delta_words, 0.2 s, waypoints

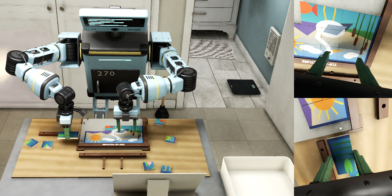R -330 1109 1407, 0 100 0, 5 0 -100, 47. L -53 1090 1427, 5 100 -3, 100 -5 -2, 63. Base. Camera 1173, 2 54 84, 100 -4 0

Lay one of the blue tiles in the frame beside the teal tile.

R right 60 up 20 away 30 tipaway 0 close 4 L right 80 near 80 tipnear 2 cw 5 tipleft 1 B500500500
